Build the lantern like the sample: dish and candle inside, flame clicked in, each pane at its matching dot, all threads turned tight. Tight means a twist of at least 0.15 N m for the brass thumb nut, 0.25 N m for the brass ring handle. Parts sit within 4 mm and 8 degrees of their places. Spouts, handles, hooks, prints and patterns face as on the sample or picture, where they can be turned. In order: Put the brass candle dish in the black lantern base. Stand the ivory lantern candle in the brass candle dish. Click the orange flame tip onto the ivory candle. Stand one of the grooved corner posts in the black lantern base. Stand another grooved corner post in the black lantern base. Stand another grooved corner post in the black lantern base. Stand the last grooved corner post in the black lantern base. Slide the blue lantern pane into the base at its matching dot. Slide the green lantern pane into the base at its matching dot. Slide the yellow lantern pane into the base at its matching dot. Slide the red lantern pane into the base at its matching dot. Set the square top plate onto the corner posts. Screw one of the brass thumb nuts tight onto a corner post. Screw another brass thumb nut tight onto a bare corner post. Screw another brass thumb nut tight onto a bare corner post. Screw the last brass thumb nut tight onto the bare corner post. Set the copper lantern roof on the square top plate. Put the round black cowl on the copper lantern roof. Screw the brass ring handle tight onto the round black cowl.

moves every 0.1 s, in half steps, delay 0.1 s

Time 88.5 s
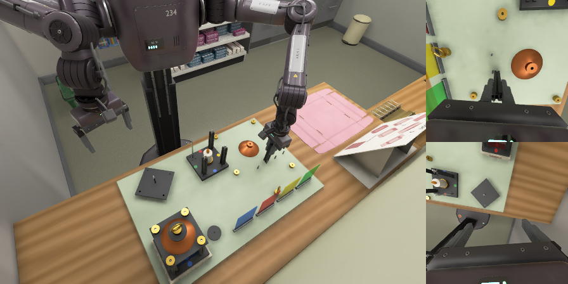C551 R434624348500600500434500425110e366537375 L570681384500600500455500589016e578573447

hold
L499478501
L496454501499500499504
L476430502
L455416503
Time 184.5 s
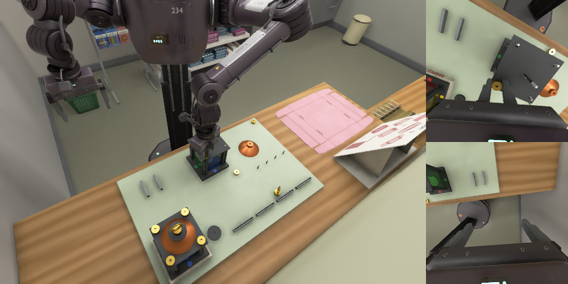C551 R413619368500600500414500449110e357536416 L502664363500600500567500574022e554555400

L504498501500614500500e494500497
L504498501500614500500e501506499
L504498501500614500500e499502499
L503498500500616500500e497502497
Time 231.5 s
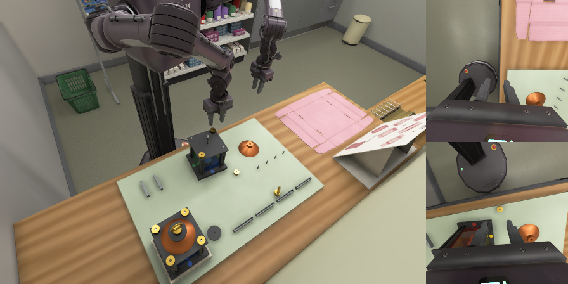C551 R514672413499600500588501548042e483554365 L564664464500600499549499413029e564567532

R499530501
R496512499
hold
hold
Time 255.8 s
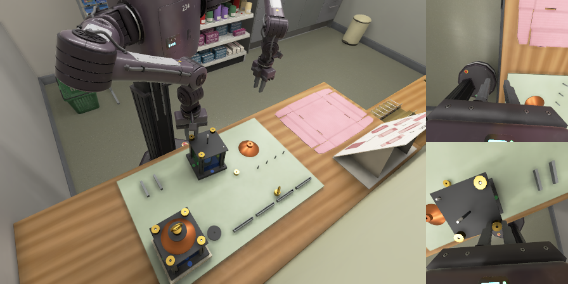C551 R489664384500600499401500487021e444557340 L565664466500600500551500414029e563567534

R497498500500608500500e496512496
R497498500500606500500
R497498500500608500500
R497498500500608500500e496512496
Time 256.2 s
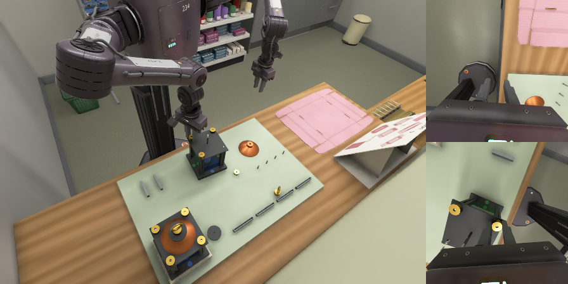C551 R489664384499600500424500565021e443560339 L565664466500600500551500414029e563568534

R497498500500608500500
R497498500500602500500
R497498500500576500500
R497498500500550500500
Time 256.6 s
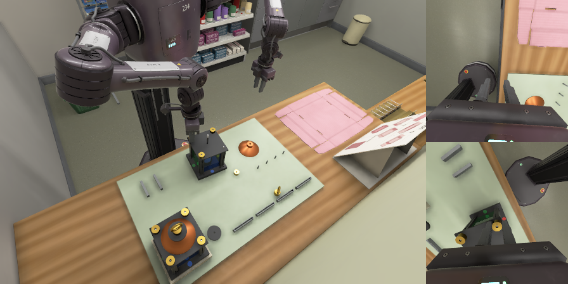C551 R489664384499600500491500600021e441563338 L565664466500600500551500414029e563568534

R497498500500538500500e500498500
R497498500500536500500
R497498500500536500500
R497498500500540500500
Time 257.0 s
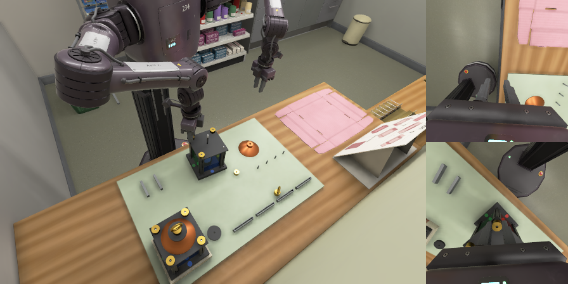C551 R489664384499600500522500598021e441564338 L565664466500600500551500414029e563568534

R497498500500566500500
R497498500500588500500
R497498500500574500500e500504500
R497498500500550500500
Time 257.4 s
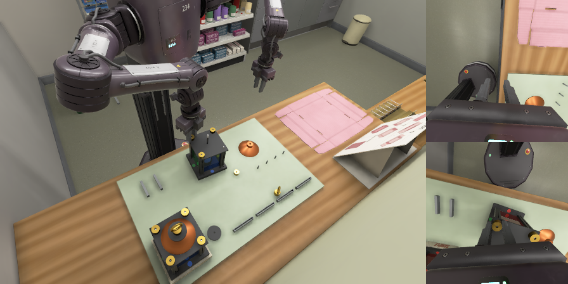C551 R489664384500600501568500573021e440567337 L565664466500600500551500414029e563568534

R497498500500538500500
R497498500500534500500
R497498500500534500500
R497498500500540500500
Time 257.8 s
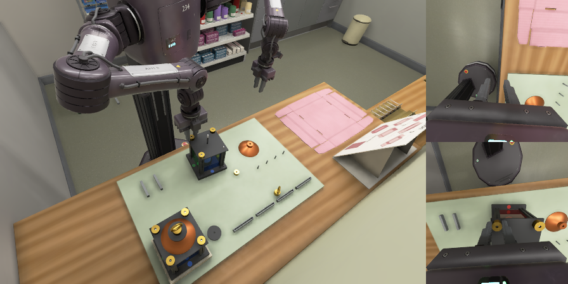C551 R489664384500600501587500550021e440567337 L565664466500600500551500414029e563568534

R497498500500566500500
R497498500500594500500e500506500
R497498500500606500500
R497498500500602500500
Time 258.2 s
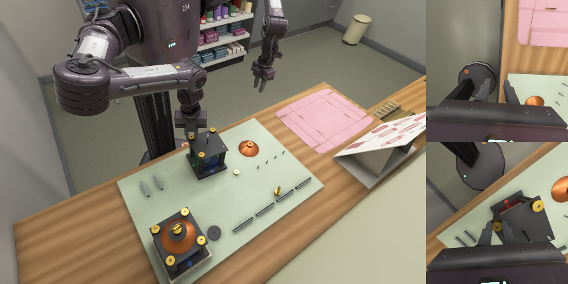C551 R489664384500600501600500494021e439569337 L565664466500600500551500414029e563568534

R497498500500576500500e506492503
R497498500500550500500e506478503
R497498500500538500500
R497498500500534500500
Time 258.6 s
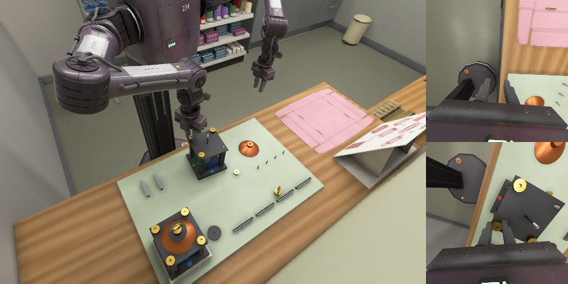C551 R489664384500600500583500444021e439568337 L565664466500600500551500414029e563568534

R497498500500534500500
R497498500500534500500
R497498500500528500500
R497498500500522500500
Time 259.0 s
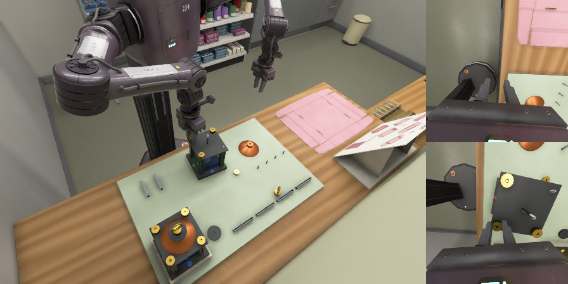C551 R489664384501600500566500425021e439569337 L565664466500600500551500414029e563568534

R497500500500498500500
hold
hold
hold
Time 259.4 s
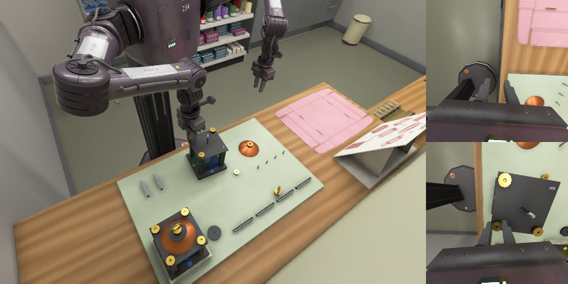C551 R489664384501600500565500424021e439569336 L565664466500600500551500414029e563568534

hold
R497500500500518500500
R497500500500536500500
R497500500500528500500
hold
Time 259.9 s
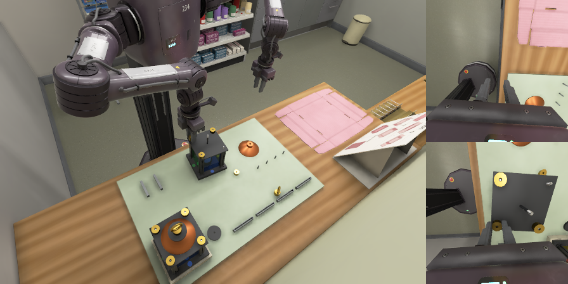C551 R489664384501600500555500417021e439570336 L565664466500600500551500414029e563568534

hold
R497500500500502500510
R497500500500502500508
hold
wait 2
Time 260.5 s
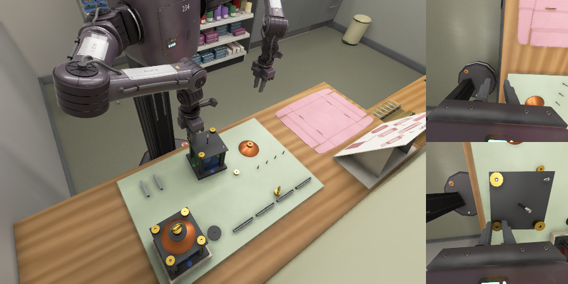C551 R489664384501600500552500415021e439570336 L565664466500600500551500414029e563568534

hold
R499498501
hold
hold
hold
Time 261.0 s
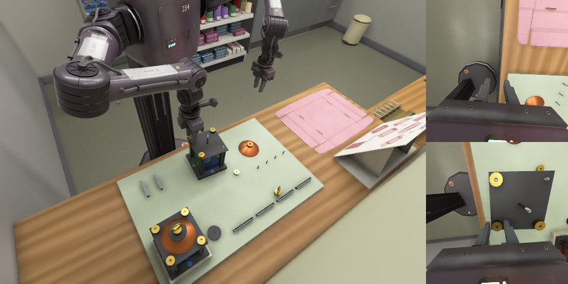C551 R489664384500600500551500414029e439570336 L565664466500600500551500414029e563568534

R497478500e501474504
R501454499500494500513e497448506
R518434493500472500500e501434513
R537428486500450500500e511432520
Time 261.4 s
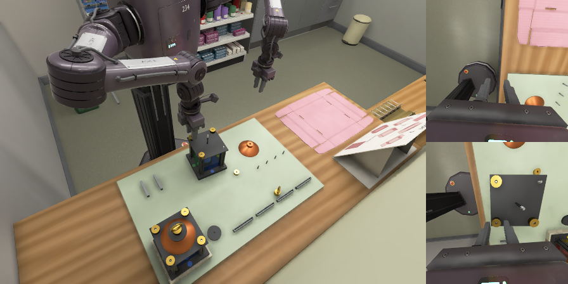C551 R490658384500600500556500417029e439564337 L565664465500600500551500414029e563568534

R554450480500430500500e524450518
R563478476500416500500e538472518
R569496473500410500500
R569502473500408500500
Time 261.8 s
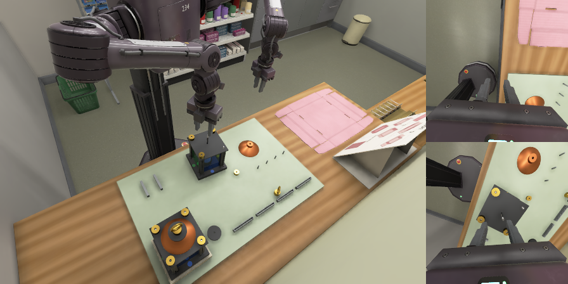C551 R503649379500600500592500460042e443553341 L565664466500600500551500414029e563568534

R568514474500408500500
R566526473499410499500
R566544473500410497500
R565562474500408497500
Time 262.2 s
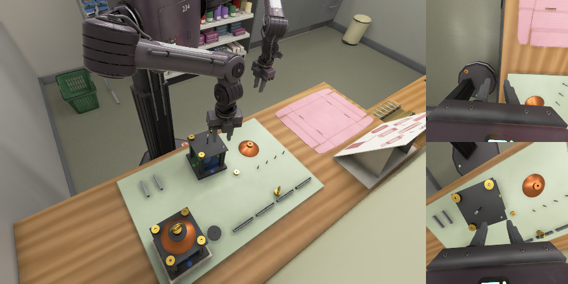C551 R519653373499600500596500528042e455552345 L565664466500600500551500414029e563568534

R565580474499410499500
R561592476499418499500
R547592481500438497500e554562522
R528584489500458497500e537570514
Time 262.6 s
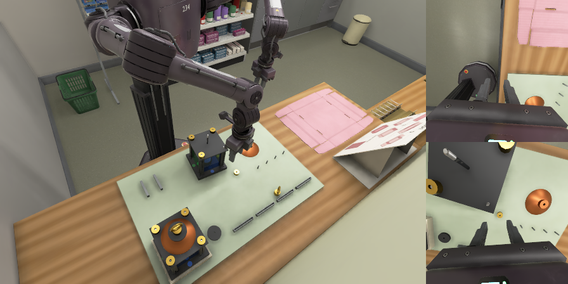C551 R533672367499600500560500580042e470560351 L565664466500600500551500414029e563568534

R508560494499478499500e523552508
R499534499
R497514500
R496506501
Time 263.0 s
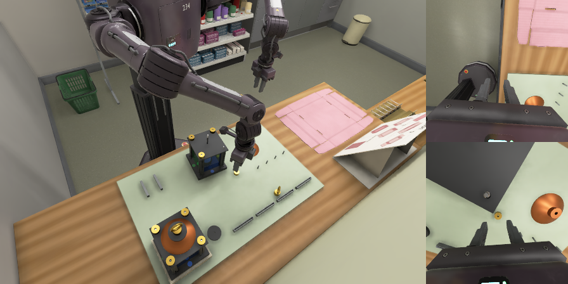C551 R536683366500600500548500588042e475570353 L565664466500600500551500414029e563567534

hold
hold
R500516500e504522501
R503538503501502499500e507544504
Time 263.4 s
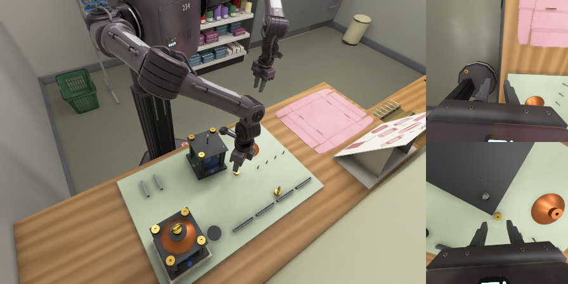C551 R536684366500600500548500588042e476571353 L565664466500600500551500414029e563567534

R500552503e513548507
R499554501e514546511
R496544501
R497526500500500500500
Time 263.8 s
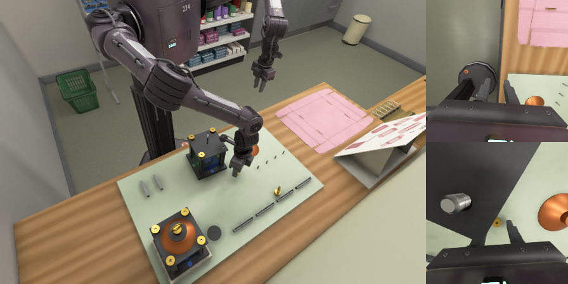C551 R537695367500600500549500587042e477580354 L565664466500600500551500414029e563568534

R497512500
hold
hold
R497496500500500500475
hold
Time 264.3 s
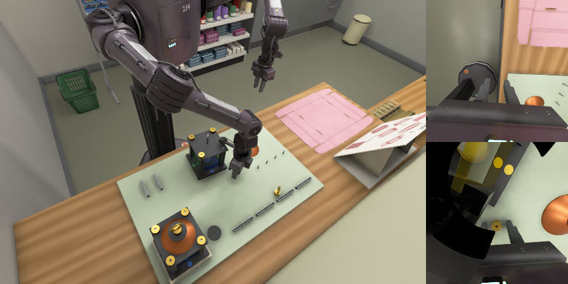C551 R537698367500600500548500587042e478583355 L565664466500600500551500414029e563568534

R497498500
hold
hold
hold
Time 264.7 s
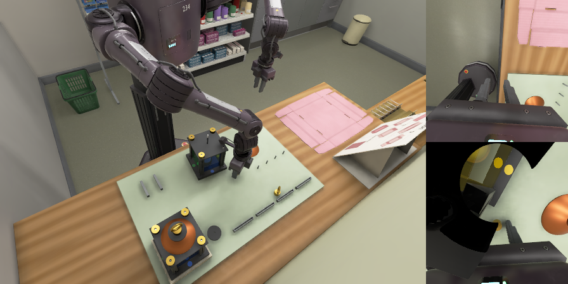C551 R537698367500600500548500587031e478583355 L565664466500600500551500414029e563568534

hold
hold
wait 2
R497482500
R497460500
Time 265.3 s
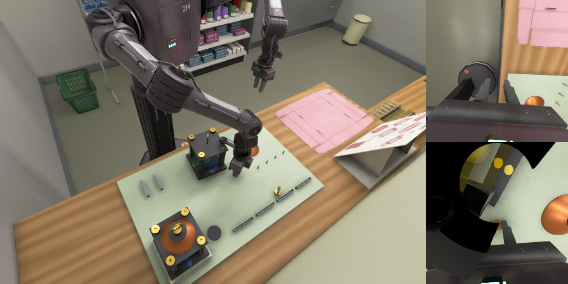C551 R536698367499600500548500587022e478583355 L565664466500600500551500414029e563568534

R497432500500498500500
R492410500500496500500
R487400504500486500500
R477400509500474500500
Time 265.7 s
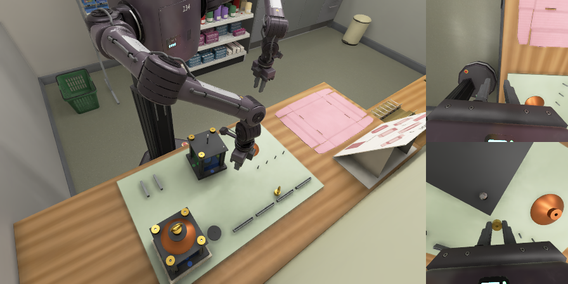C551 R536681367500600500546500589022e475574352 L565664466500600500551500414029e563568534

R468404513501460501500e472430492
R456410516501446501500e467426496
R446426520501434501500
R444448523501428501500
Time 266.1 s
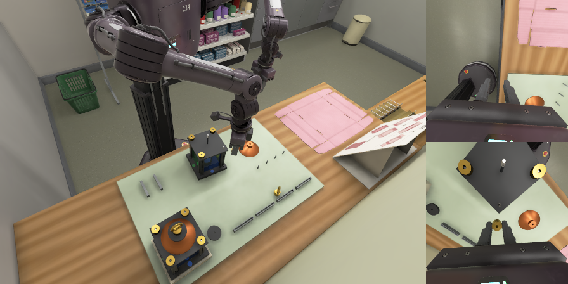C551 R529661370500600500512500599022e467558350 L565664466500600500551500414029e563568534

R453480519500440500500
R466504512500458500500
R483514506500478500500
R496516501
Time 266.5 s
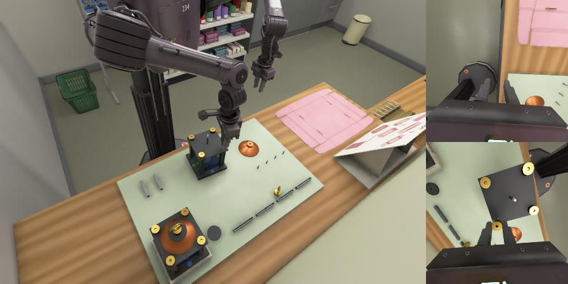C551 R520657374500600500472500596022e460551348 L565664466500600500551500414029e563568534

R497514500
R497510500
hold
hold
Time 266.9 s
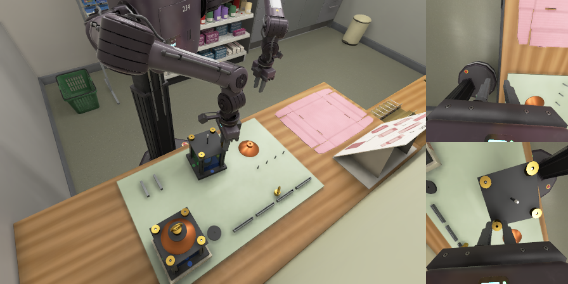C551 R520660374499600500471500596022e461552348 L565664466500600500551500414029e563568534

hold
R497500500
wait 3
R497500500
R497504500
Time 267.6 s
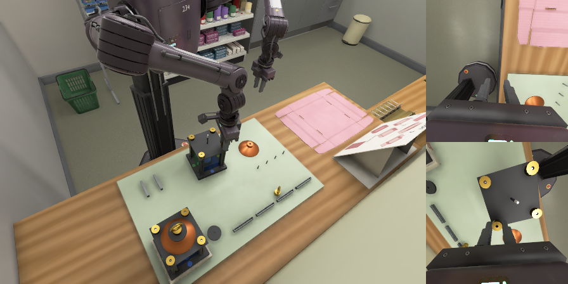C551 R520660374500600500471500596022e461552348 L565664466500600500551500414029e563568534

R497508500
R497510500
R497510500
R497510500
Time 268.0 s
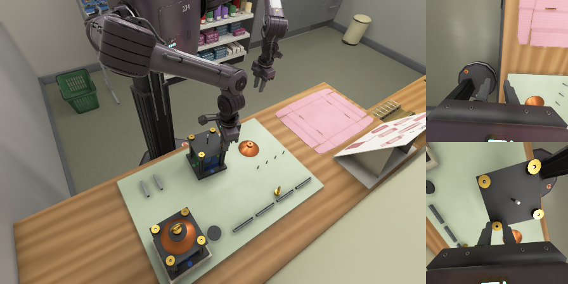C551 R520662374500600500471500596022e462553348 L565664466500600500551500414029e563568534

R497508500
hold
hold
R497502500500546500500
R497502500500590500500
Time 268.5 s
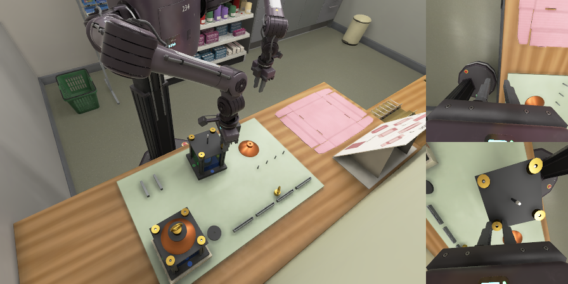C551 R520664374500600500471500596022e462554348 L565664466500600500551500414029e563568534

R497502500500604500500e496524490
R497502500500606500500
R497502500500606500500
R497502500500606500500
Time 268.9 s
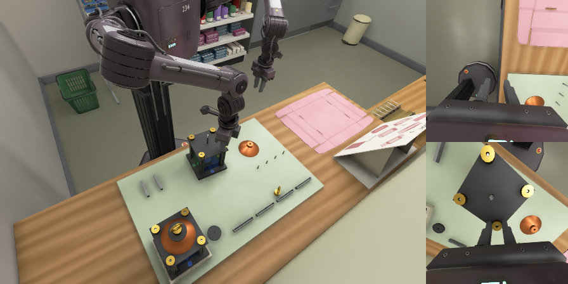C551 R520664374500600500543500590022e461559346 L565664466500600500551500414029e563568534

R497502500500606500500e494520492
R497502500500606500500
R497502500500606500500
R497500500501608499500
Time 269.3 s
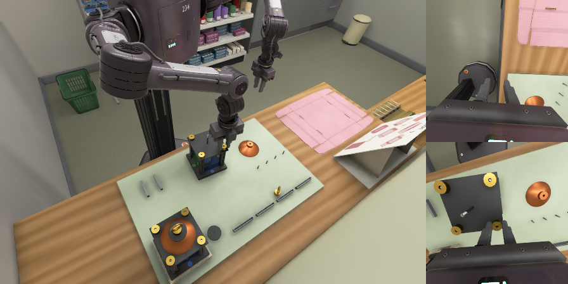C551 R520664374500600500595500531022e459564344 L565664466500600500551500414029e563568534

R497500500501608499500e497510497
R497500500500606500500e506498503
R497500500500604500500
R497500500500606500500e500498500
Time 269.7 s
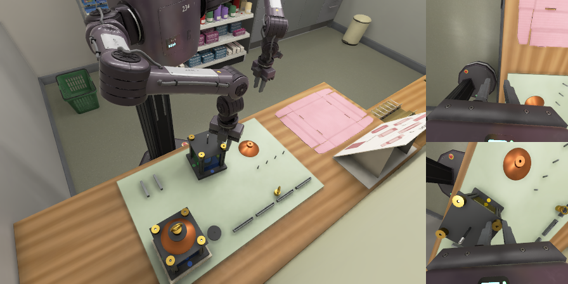C551 R520664374500600500588500452022e458567343 L565664466500600500551500414029e563568534

R497500500500606500500
R499500499500604500500e506500503
R499500499500604500500e506494503
R499500499499606499500
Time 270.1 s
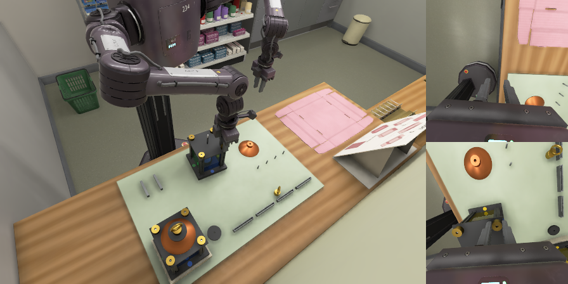C551 R520664374500600500526500403022e458567343 L565664466500600500551500414029e563568534

R499500499499606499500e503514500
R499500499500598500510
R499500499500560500508
hold
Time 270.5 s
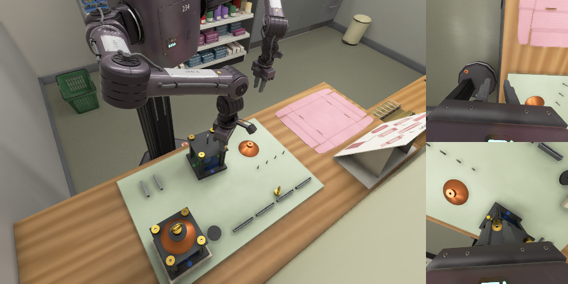C551 R520664374500600500450500414022e458569342 L565664466500600500551500414029e563568534

R499500499499502499500
hold
hold
R496498501500492500500
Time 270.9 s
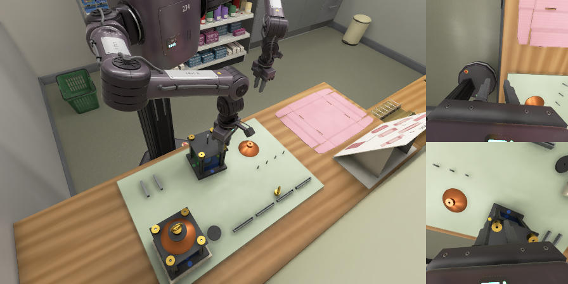C551 R520664374500600499442500418030e458570342 L565664466500600500551500414029e563568534

R497498500500452500500
R497500500500408500500
R497500500500390500500e506476506
R497498500500388500500
